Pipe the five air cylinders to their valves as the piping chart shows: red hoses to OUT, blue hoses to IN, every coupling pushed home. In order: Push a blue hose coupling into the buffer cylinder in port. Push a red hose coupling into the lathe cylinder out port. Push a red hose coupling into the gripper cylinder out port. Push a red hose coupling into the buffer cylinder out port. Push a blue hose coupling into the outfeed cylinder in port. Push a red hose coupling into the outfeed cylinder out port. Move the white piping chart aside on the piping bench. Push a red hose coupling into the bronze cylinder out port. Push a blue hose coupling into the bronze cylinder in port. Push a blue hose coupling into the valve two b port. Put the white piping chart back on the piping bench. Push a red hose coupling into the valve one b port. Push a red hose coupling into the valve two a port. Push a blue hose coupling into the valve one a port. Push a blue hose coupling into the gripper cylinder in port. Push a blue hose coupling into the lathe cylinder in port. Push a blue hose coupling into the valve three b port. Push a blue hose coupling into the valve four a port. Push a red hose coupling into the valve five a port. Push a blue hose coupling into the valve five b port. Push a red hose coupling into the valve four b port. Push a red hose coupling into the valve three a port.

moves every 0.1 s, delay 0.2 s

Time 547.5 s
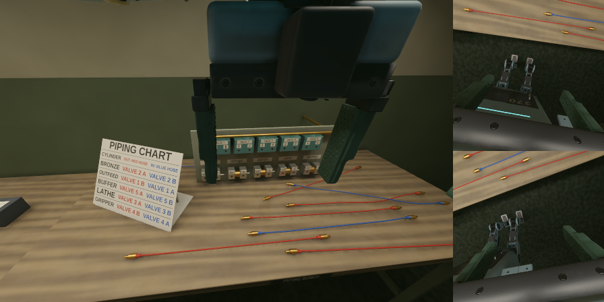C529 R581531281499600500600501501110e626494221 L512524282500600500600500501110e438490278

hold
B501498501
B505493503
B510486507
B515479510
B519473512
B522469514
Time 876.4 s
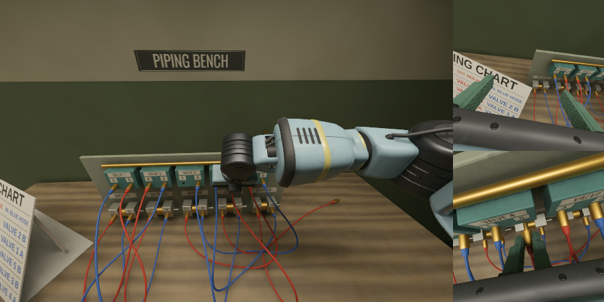C529 R504585344497586551600500506015e581530299 L372538301509554584599500490110e370522179

R500500506
R500500507
R500500509
R500500509
R500500509
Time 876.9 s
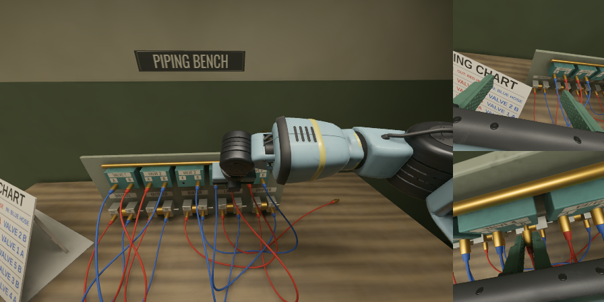C529 R504585346497587550600500506015e580531300 L372538301509554584599500490110e370522180

R500501511501500501500
R500501513
R500501514
R500501509
R500500507
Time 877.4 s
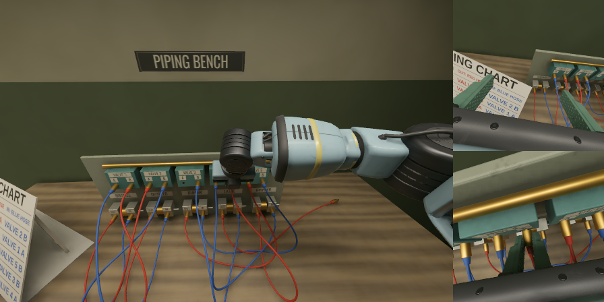C529 R504585348497587549600500506015e580532300 L372538301509554584599500490110e370522180

hold
hold
hold
R500500504
R500500501502501500519
R500500500
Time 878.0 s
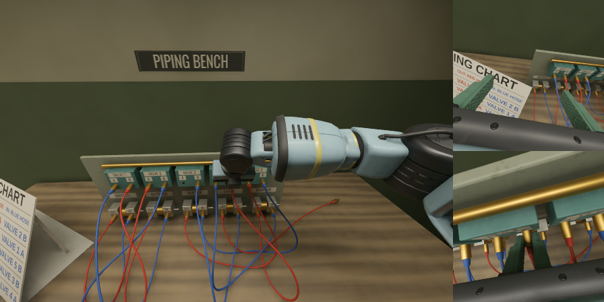C529 R504585348497587549600500506015e580532300 L372538301509554584599500490110e370522180

hold
hold
hold
hold
R500498499
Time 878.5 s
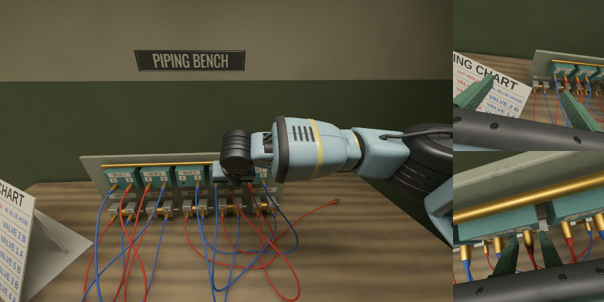C529 R504585348497586550600500505034e580531300 L372538301509554584599500490110e370522180

R501490494
R503480488e505485495
R513474479500502500500
R526474473500506500500
R538483473499509500500
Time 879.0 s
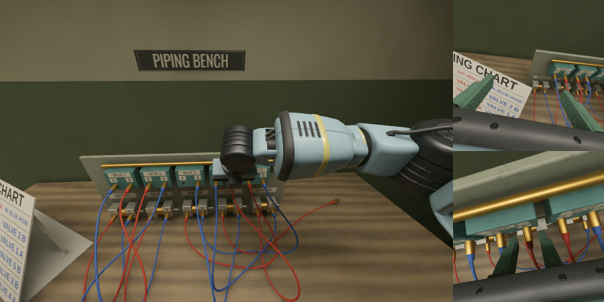C529 R505579344497586551600500505034e584526297 L372538301509554584599500490110e370522179

R547493475499511500500e536493484
R551499476500513500500e538494481
R552500476500513500500
R551499476499513500500
R552501477499513499500
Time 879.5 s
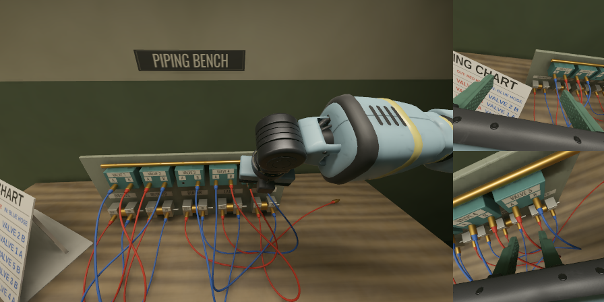C529 R528572329506586551599501486034e603522288 L372538301509554584599500490110e370522179

R553502481500514499500e537505474
R554505485500515500500e536508471
R555509493499515500500e534511471
R555513500499515499500e530515473
R551516510500515499500e522518478
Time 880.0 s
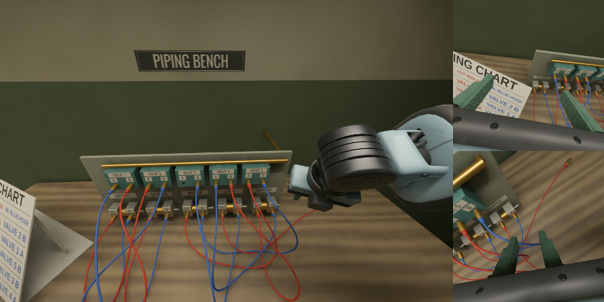C529 R557574320518586547592502461034e624527273 L372538301509554584599500490110e370522180

R548519518500515500500e516518484
R543521525500515500500e510515491
R539523530500514500500e504512498
R535525534500512500500e499509504
R533525536500512499500
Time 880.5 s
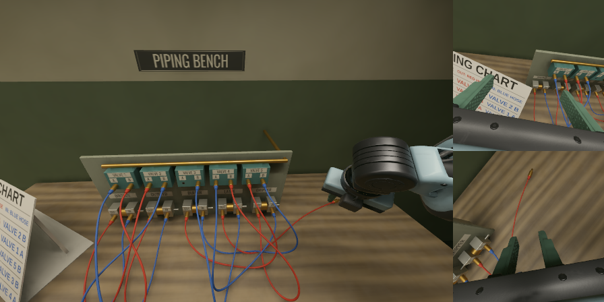C529 R583584329531586540578501437034e632535266 L372538301508554584599500490110e370522180

R532524536501512499500
R532524536501512500500
R532524536501512500500
R532525536500511500500
R532525536500511500500
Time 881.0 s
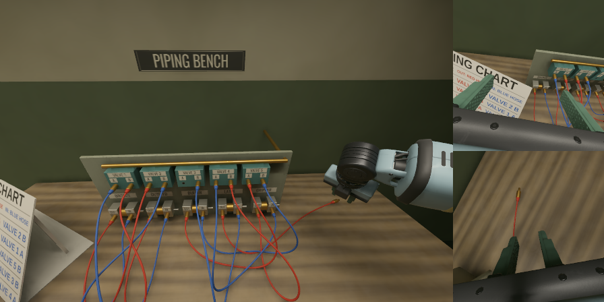C529 R602597348539586531561501421034e628541272 L372538301509554584599500490110e370522180

R531524536501512500500e480510523
R530525536501512500500
R528525534501511500500
R523529528501509500500
R517534522501506500500
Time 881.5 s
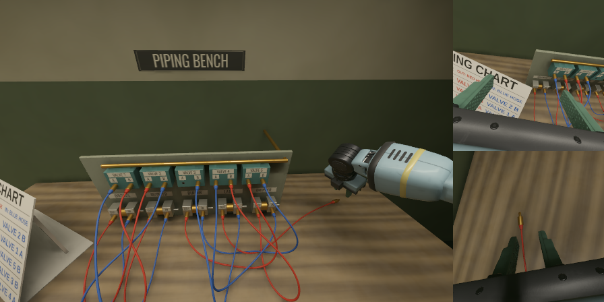C529 R620610367545587521541501409034e617548284 L372538301508554584599500490110e370522179

R509533513500503500500
R501526505
R498515502
hold
hold
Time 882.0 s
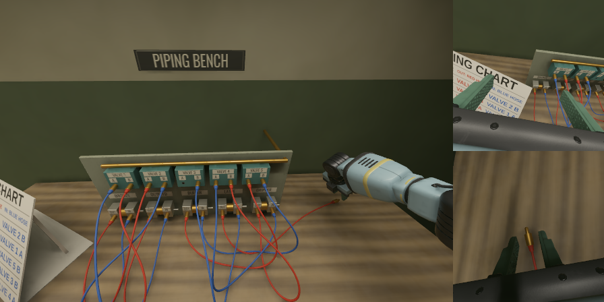C529 R626626374547587517534501406034e608558290 L372538301508554584599500490110e370522179

hold
R499509501500498500496
R498517502499497500500
R498518502
R498514501
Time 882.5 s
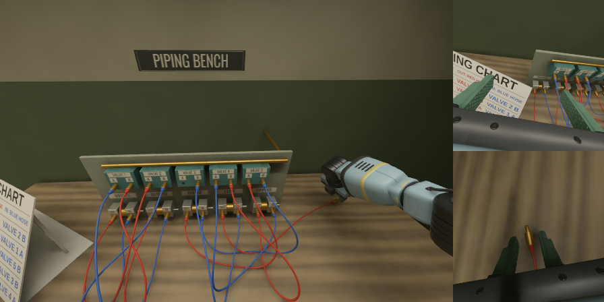C529 R626630375546587518536500407030e606560291 L372538301509554584599500490110e370522180

R500510500
R500505500
R500502500
hold
R500500500500500500470
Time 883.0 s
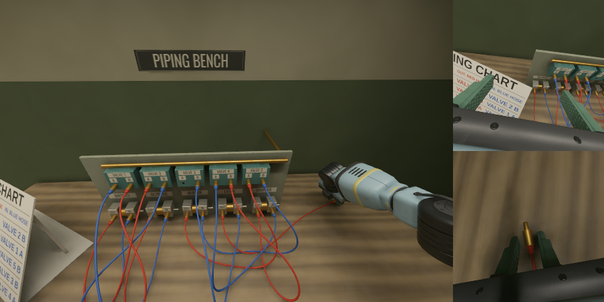C529 R625635375546587518536500407030e604563292 L372538301509554584599500490110e370522179

hold
hold
hold
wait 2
R500489500e503489500
R500478498
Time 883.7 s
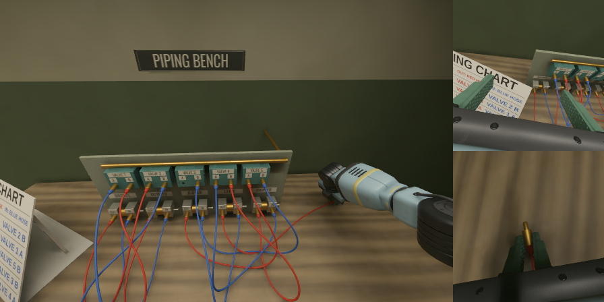C529 R625635375546587518536500407015e604563292 L372538301509554584599500490110e370522179

R500474486500499500500
R501478472500498500500
R502483461499497501500
R502491453499497502500
R502497448499497502500e538490460
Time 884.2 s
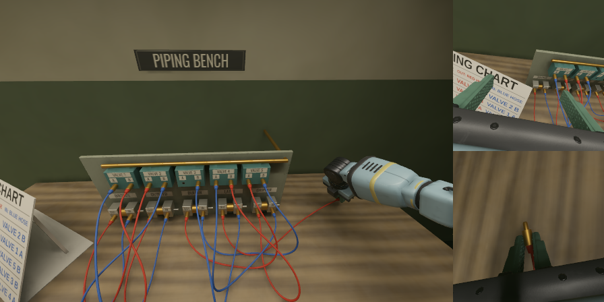C529 R625624367546587520539501408015e619553282 L372538301509554584599500490110e370522179

R502499446499497502500e534492459
R502498447499497502500e530496458
R502500446498497501500e526500457
R502498447499497501500e523500455
R502499447499497501500e520502453
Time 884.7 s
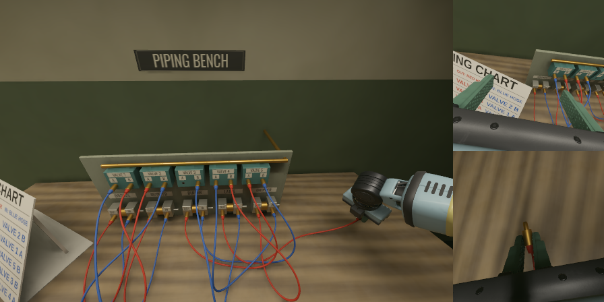C529 R627622339542588522544501410015e638549259 L372538301509554584599500490110e370522179

R502499448498497501500
R502498452498497502500
R502500460
R501499470500499501500
R501500482500499500500
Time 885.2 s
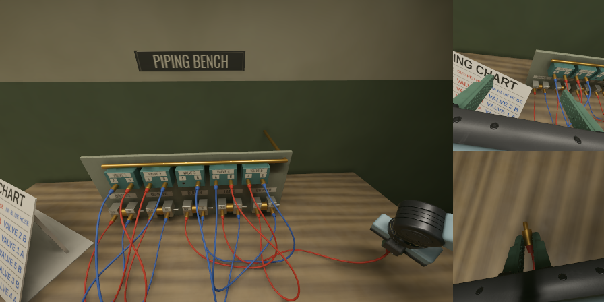C529 R627622311538590522549500413015e646551234 L372538301509554584599500490110e370522180

R500500493
hold
hold
hold
hold
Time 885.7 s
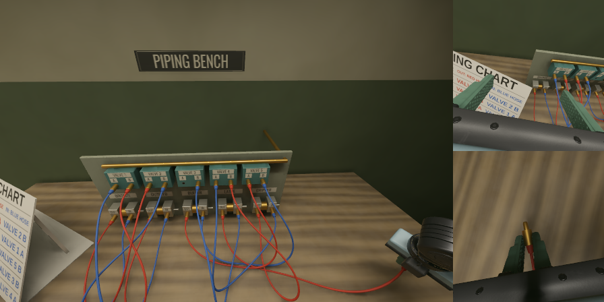C529 R628622305538590522550500414015e647552229 L372538301509554584599500490110e370522180

hold
B499501500
B495505499
B491511498
R499499498 B486517498
B482522498
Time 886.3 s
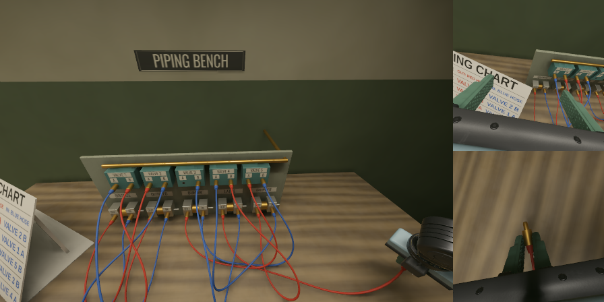C529 R627622305538590522550500414015e645552228 L372538301508555583599500490110e368522178

B478527497
B476530496
B474533495
B472535495
B471536495
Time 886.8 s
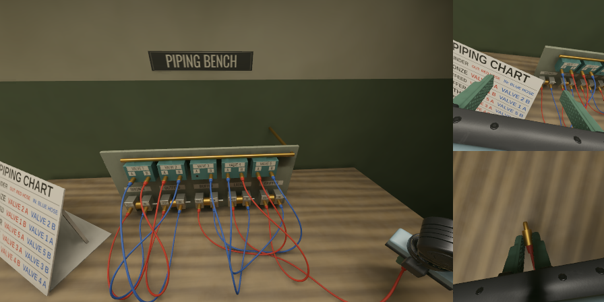C529 R628622305538590522550500414015e644552228 L372538301508554584599500490110e368522178

B471535495
B471535495
B473533496
B475531496
B478528496
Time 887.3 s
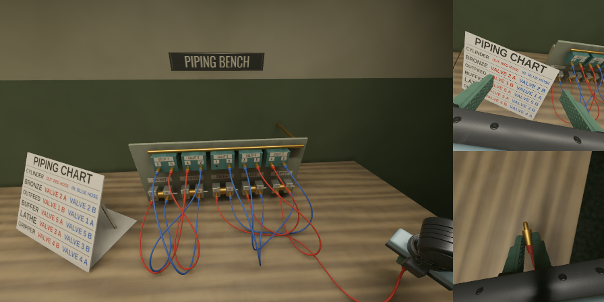C529 R628622305538590522550500414015e645552228 L372538301509554584599500490110e368522178

B481524497
B484519498
B488513498
B493508498
hold
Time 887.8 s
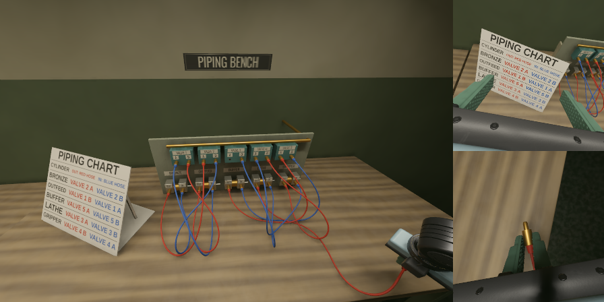C529 R628622305538590522550500414015e647552229 L372538301509554584599500490110e370522179

hold
hold
hold
hold
hold
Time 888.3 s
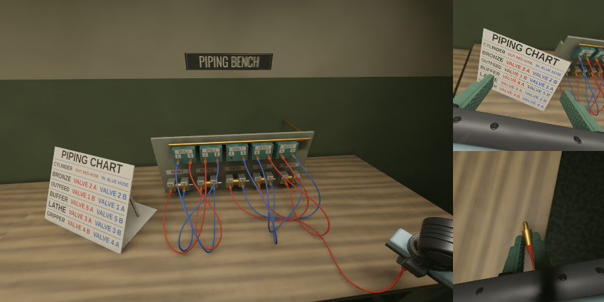C529 R628622305538590522550500414015e646552229 L372538301509554583599500490110e370522179

hold
hold
hold
R498499500500499500500
R491496500500496501500
R481492501499492501500
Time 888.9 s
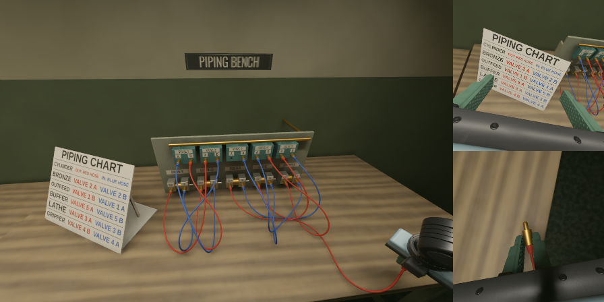C529 R628622305538590522550500414015e647552229 L372538301509554584599500490110e370522180

R469488502498487502500
R459485503498483503500
R456483502498482503500
R456483502497482502500
R456483502497481502500
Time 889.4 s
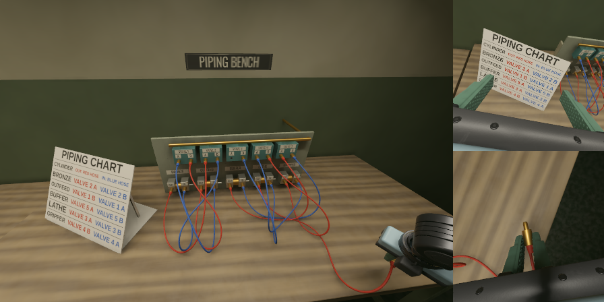C529 R612616306529591528568500427015e646551234 L372538301509554584599500490110e370522180

R455483503497481503500
R453482505498482502500e491490531
R451481507498482501500e488486537
R450481511498482501500e485486540
R450482514499483501500e481485541
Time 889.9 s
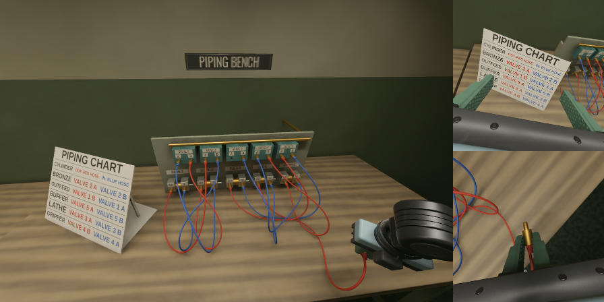C529 R587606307516594532589500455015e642546250 L372538301508554584599500490110e370522180

R451482518500485501500
R452482522500487501500
R454484524501489500500
R455484528503490500500e466486537
R456485531504492500500
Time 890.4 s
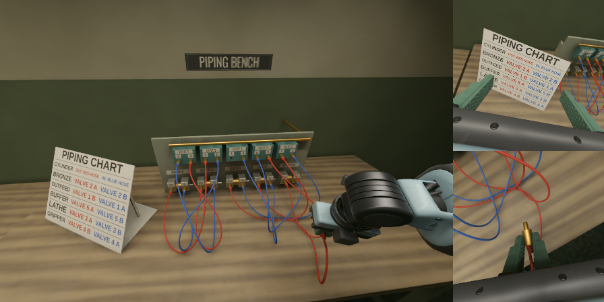C529 R561596317506594533598500482015e627539273 L372539301508554583599500490110e370522180

R458485532504493500500
R458485533504494500500
R458486534504494500500
R458486534505494500500e462493522
R459486534505494501500e463491518
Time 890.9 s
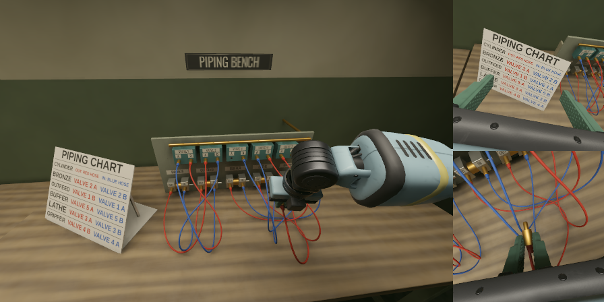C529 R537588334502592540600499496015e607534289 L372538301508554584599500490110e370522180

R459486535505494501500
R460488536505495501500
R464492539504495501500
R470497543503496500500
R480506545502498500500
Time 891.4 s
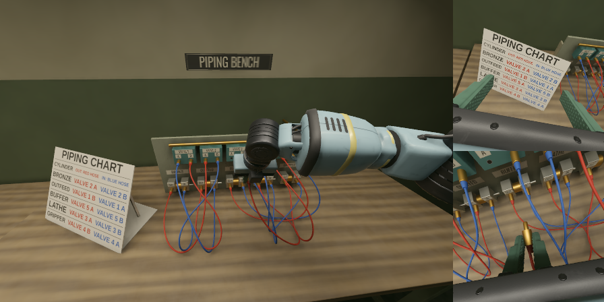C529 R514581353497588547600500507015e586532299 L372538301508554584599500490110e370522180

R489512543502499500500e472511507
R496513535e480510504
R500510525e486509503
R501505514e493505501
hold
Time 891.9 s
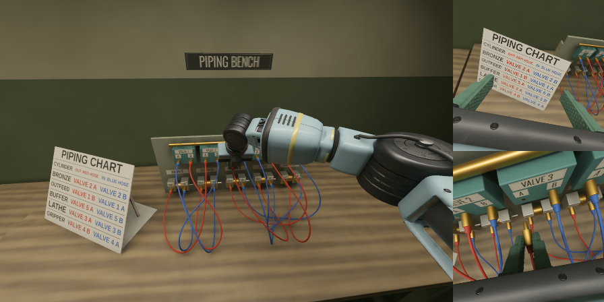C529 R506584374495587549599500510015e571537302 L372538301508554584599500490110e370522179

hold
hold
hold
hold
hold
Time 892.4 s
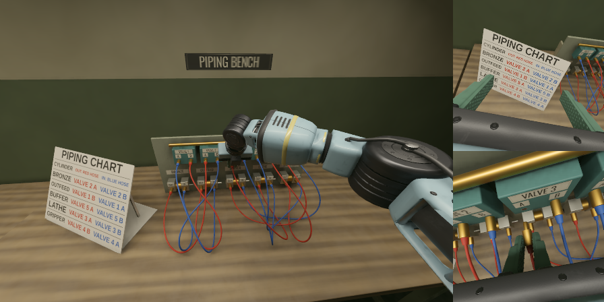C529 R506585376495587549599500510015e570538302 L372538301509554584599500490110e370522180

R500500501
R501500503
R501499505
R501498506
R500498505
R500499505
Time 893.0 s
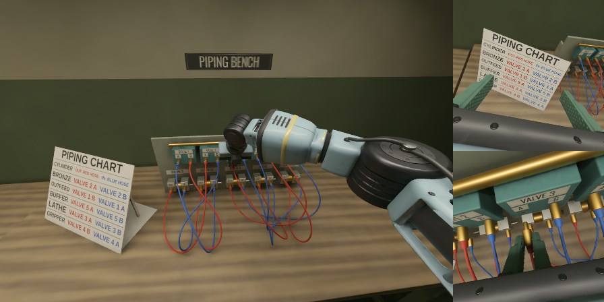C529 R506585378495587549599500510015e569538302 L372538301509554584599500490110e370522180

R500500505
R500500506
R500500506
R499500505
R499500505
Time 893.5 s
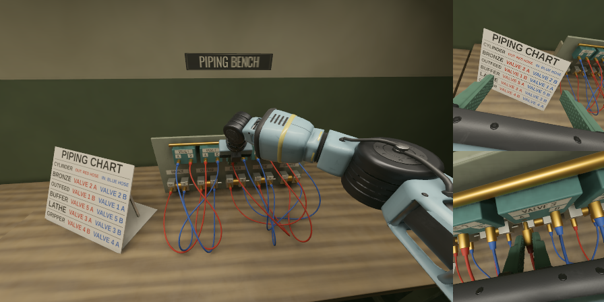C529 R506585381495587549599500510015e567539303 L372538301509554584599500490110e370522180

R499500505
R500501506
R500501508
R500501509
R500501508
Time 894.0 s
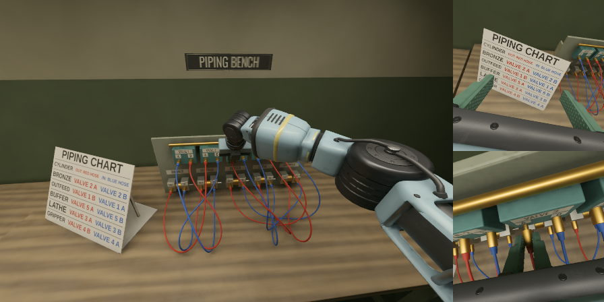C529 R506585384495587549599500510015e564539303 L372538301509554584599500490110e370522180

R500501510
R499501512
R499501513
R499501512
R500501510
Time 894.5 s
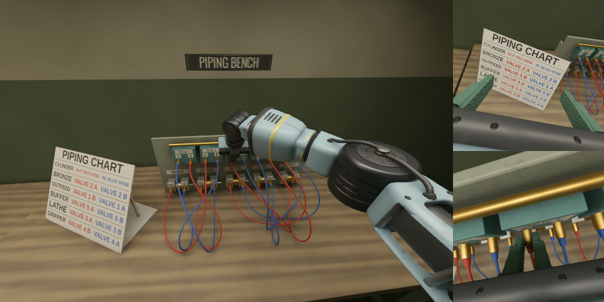C529 R505584386496588547599499510015e560540304 L372538301508554584599500490110e370522180

R500501508
hold
hold
hold
R500501504
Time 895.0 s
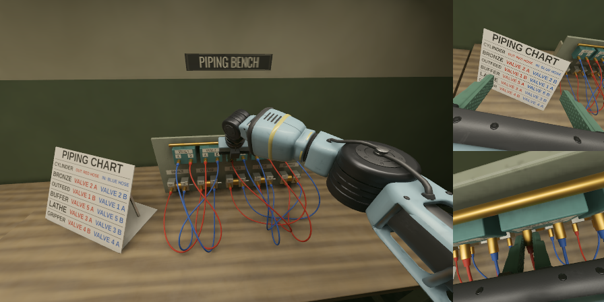C529 R506585386496588547599499510015e560540304 L372538301508554584599500490110e370522180

R500501501502500501519
R500501500
hold
hold
hold
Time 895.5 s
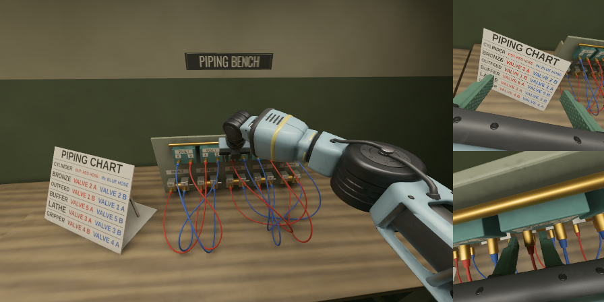C529 R506585385495587549599500510034e563540303 L372538301509554584599500490110e370522179

hold
R500498499
R501489494
R503479488e512484497
R511472480501500500500
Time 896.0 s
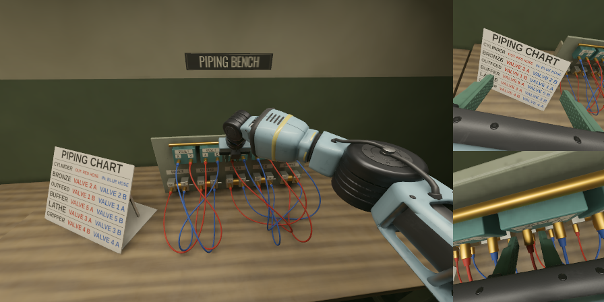C529 R506583384495587549599500510034e564539303 L372538301509554584599500490110e370522179

R521469474503500500500
R532475471504500500500
R541482471504500501500
R545487472504500501500e556491481
R545488473505500500500e553492477
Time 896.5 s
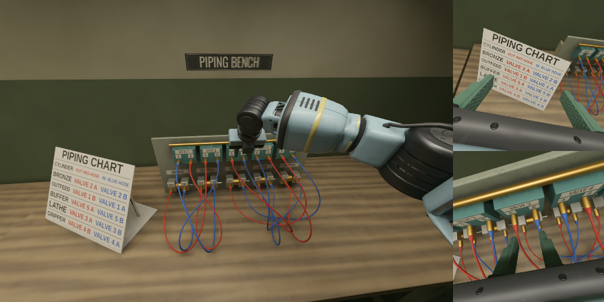C529 R519570370494584554599500510034e587530298 L372539301509554584599500490110e370522180

R544489473505500500500e550495474
R545488473504500501500
R546489473504500501500
R545488473505500500500
R545488472505500500500
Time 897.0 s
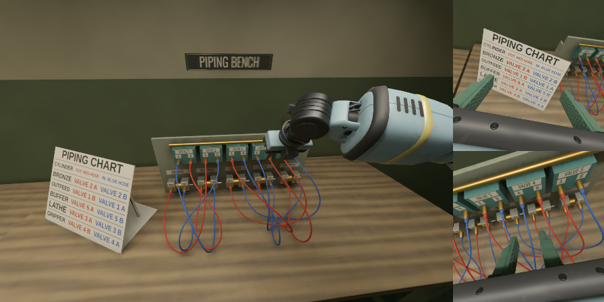C529 R544563356493578562599501511034e614528283 L372538301509554584599500490110e370522180

R545488472505501500500
R545489473504501500500e537507456
R545489473504500500500e533509453
R545488473505500501500e530514451
R545488473505500501500e526518449
